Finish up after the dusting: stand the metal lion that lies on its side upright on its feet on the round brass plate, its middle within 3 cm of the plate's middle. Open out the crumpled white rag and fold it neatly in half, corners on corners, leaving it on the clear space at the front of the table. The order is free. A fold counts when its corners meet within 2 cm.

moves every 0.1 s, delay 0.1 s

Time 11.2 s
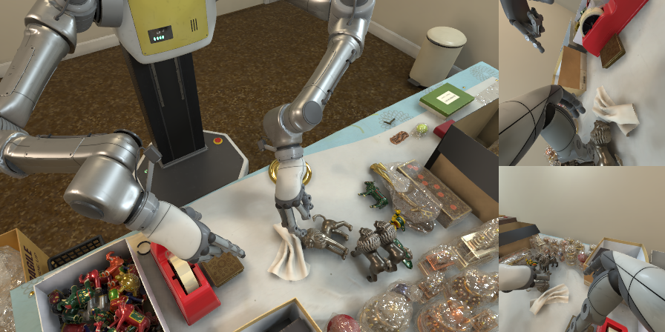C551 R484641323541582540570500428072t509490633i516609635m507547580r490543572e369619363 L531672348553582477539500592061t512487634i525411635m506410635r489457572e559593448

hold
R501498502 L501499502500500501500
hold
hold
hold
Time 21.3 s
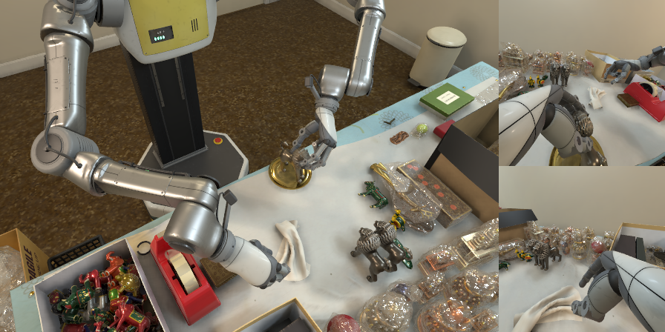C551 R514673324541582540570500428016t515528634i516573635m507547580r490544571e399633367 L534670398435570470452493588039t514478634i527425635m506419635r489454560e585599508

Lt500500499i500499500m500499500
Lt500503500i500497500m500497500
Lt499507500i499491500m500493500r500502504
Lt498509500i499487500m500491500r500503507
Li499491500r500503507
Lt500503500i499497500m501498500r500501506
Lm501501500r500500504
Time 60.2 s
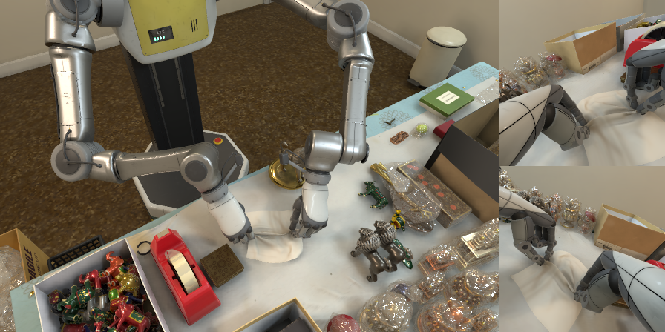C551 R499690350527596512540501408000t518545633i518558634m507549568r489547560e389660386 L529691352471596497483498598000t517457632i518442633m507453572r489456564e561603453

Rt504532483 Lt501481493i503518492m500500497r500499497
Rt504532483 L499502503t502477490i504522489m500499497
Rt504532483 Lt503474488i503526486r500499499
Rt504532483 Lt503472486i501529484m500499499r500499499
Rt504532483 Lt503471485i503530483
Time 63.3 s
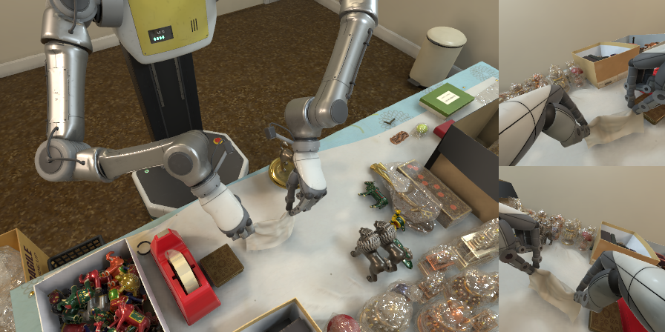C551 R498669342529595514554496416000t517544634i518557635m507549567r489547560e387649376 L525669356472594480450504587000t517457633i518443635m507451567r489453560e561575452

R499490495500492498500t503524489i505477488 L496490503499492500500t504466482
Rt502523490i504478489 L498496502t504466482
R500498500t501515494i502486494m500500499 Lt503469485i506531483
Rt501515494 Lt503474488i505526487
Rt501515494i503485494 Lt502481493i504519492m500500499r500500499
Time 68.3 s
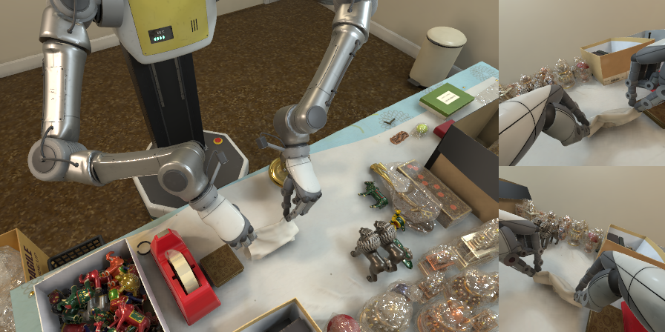C551 R498676341529594515560494420000t517544634i519558635m507549568r489546560e384650378 L523678357476594476444506582000t517456634i521443636m507451568r489453560e561583451

R485511525497500499500t503525489i505476488 L485509524499500497500t502480492i501521490
R485512525497500499500t503528487i505473486 L485509524498500497500t502484494i500518492
R486513525497500499500t504531484i506470483e492508510 L485509524497500498500t502482493i502520491e502511502
R486513524497500499500t504534482i507467481e484511515 L485509523498500498500t502478491i504523490e500511501
R486511522497499499500t504532484i506470483e485513518 L486510522498500498500t502479491i504521490
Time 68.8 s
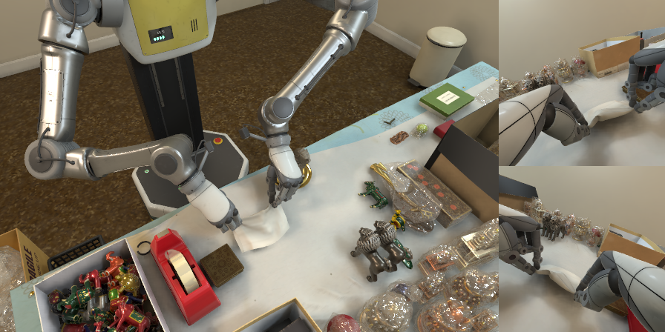C551 R489683355531595508560488421000t517544634i518557635m507549568r489546560e371660388 L514683371480594472444512582000t517457634i518443636m507451568r489453560e564590454

R487510520498499499500t504533483i506469482 L487510521498500498500t501483494i503518493
R488510520499500499500t504532484i506470483 L488510520t502481493i504519492
R491509516499500499500t503529486i505473485m500500499 L490508516499500499500t501483494i503518493
R494505510t502521491i503480491r500501499 L493505511t502483494
R497502506t501516494i502485494 L496502506t502483493
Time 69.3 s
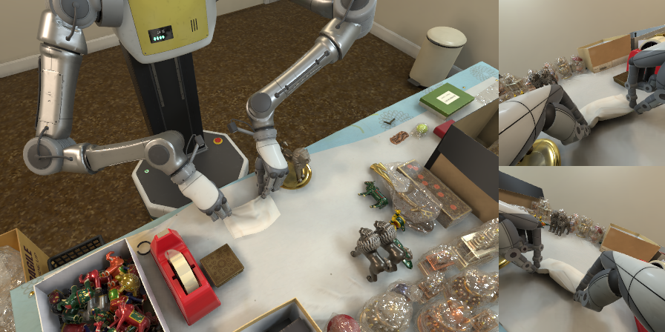C551 R483688365533594506560484421000t517544634i518557635m507549568r489546560e366665395 L508688380482594470444516582000t517456634i518442636m507451568r489453560e564596455

Rt502516494 L499501502t502483493
Rt502516494r500500501 Lt502482493
Rt502517494 Lt502482493
Rt502517494 Lt502482493
Rt502517494m500500501 Lt502482493
Rt502517494 Lt502482493
Rt502517494r500499500 Lt502482493
Rt502517494 Lt502482493
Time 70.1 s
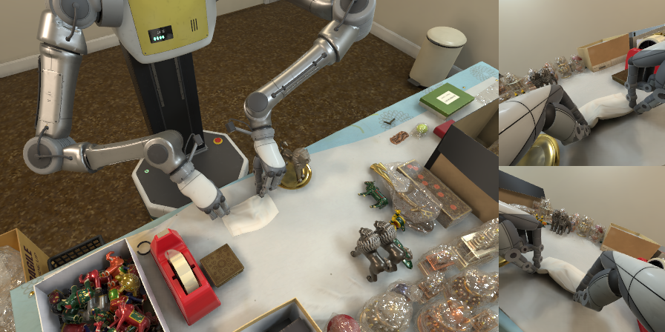C551 R482689366533594506560484421000t517543634i518557635m507549568r489546560e365665396 L508689382483594470444516582000t517457634i518443636m507451568r489453560e564597455

Rt502517493 Lt502482493
Rt502517493i503484493 Lt502482493
Rt502517493 Lt502482493
Rt502517494 Lt502482493
Rt502517494 Lt502482493
Rt502517494 Lt502482493
Rt502517494 Lt502482493
Rt502517493 Lt502482493
Rt502517493 Lt502482493
Rt501515494i502486494r500500501 Lt502484494i503516493r500501500
R499499502t500506497i501496497m500499505r500498504 L499499502t500494497i501506496m500500502r500502504
R498499503t499495500i499507500m500497507r500499506 L499499503t499506499i499494499m500501506r500501505
R498499503t498490501i498512501m499499510r500497508 L499498503t498511501i498490500m500501507r500503508
R498496503t498488501i498512502r500498507 L498496503t498512501i499489500r500502508
R499492502t499493500i499507501m500501505r500499505 L498493503t499507501i499493501r500501505
R499488502t500498500i500502500m500500502 L499488502i500498500m499500502
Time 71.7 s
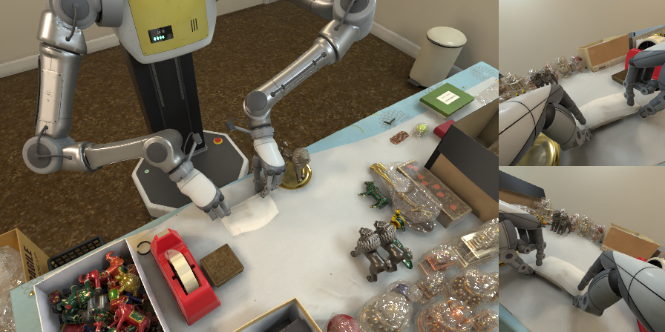C551 R481688367533594506560484421009t516533635i516568636m506547579r489543570e364665396 L507688383483594470444516582009t516467634i517432635m507452575r489457570e564596455

R499483502 L500483501m499500502
R498477502501500500500 L499477503500500501500t500499500m500500502
R495470503504501499500 L497471506501501504500m500500502
R491465505506502499500e498486485 L496465508501501506500m500500502
R488460507508503498500e496483483 L495460510501502508500m500500502e509468514
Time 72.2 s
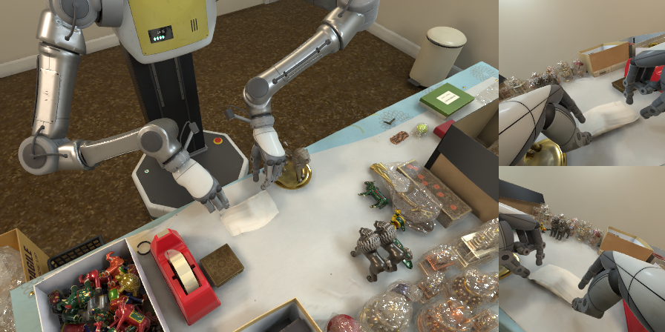C551 R480676368534594509559486420009t516532635i517569635m507547580r489543572e363661391 L506676384479593471444513582009t516467634i517431635m507452578r489456571e567586458

R487458507510503498500 L494457511502502509500
R486457507510502498500 L494457512502502510500m500501501
R488461507509502498500 L495462512502502509500
R491469506508502499500 L496470509501502508500
R494480504505501499500 L497480506501502505500
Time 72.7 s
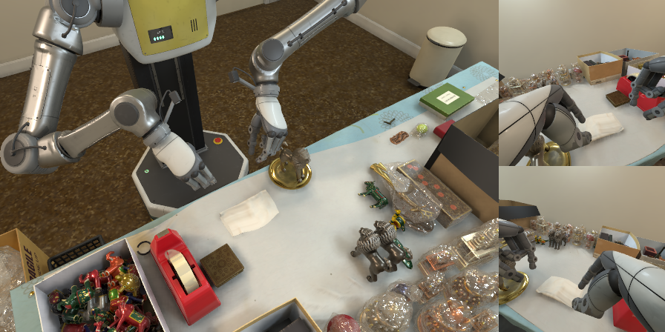C551 R473654372539589522554498416009t516532635i517569635m507547580r489543572e361652384 L503654390464589474445502584009t516467634i517431635m507453580r489456571e572570469

R497491501
hold
hold
R500499501 L500499501
hold
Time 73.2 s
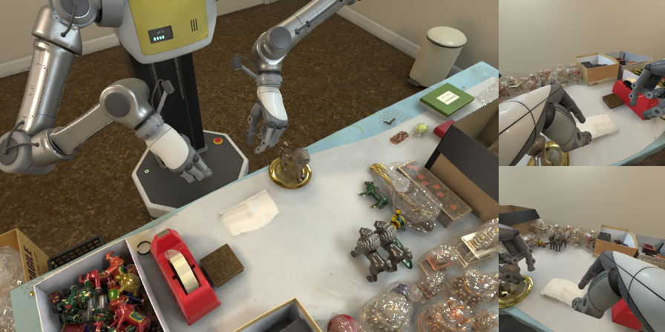C551 R472651372539588525554500416009t516532635i517569635m507547580r489543572e361651383 L502651391461588475447500585009t516467634i517431635m507453580r489456571e572569470

hold
hold
hold
hold
hold
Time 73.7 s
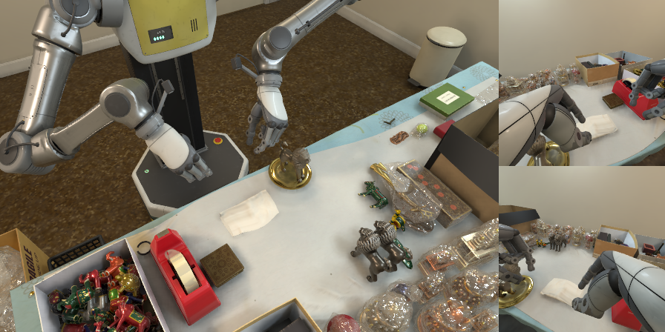C551 R472651372539588525554500416009t516532635i517569635m507547580r489543572e361651383 L502651391461588475447500585009t516467634i517431635m507453580r489456571e572569470

hold
hold
hold
hold
hold
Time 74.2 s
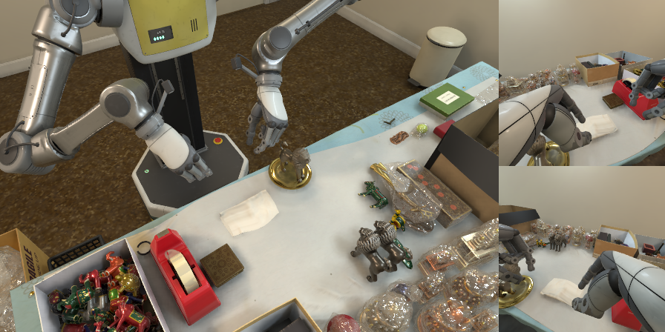C551 R472651372539588525554500416009t516532635i517569635m507547580r489543572e361651383 L502651391461588475447500585009t516467634i517431635m507453580r489456571e572569470

done
